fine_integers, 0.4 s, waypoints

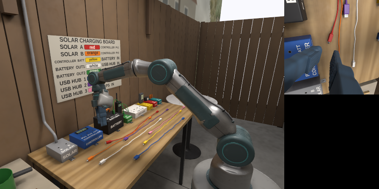R 629 197 119, -24 8 -97, -94 22 25, 22. Base. Camera -72 662 513, 64 -72 -27, -74 -67 0
62931,19710,11905,18541,-23408,-3230,2160,0,0,0

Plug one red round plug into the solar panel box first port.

59752,17869,3042,18365,-23804,-3545,2160,-2,19,0
